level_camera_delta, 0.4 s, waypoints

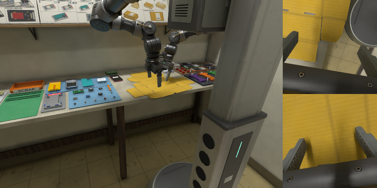R 158 426 1155, -26 95 -18, -53 1 85, 90. L 79 350 907, 10 98 19, 42 14 -90, 110. Base. Camera 463, 0 44 90, 100 -1 0

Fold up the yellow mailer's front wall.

R485526511499496504500 L515514499502500505485 B500500500
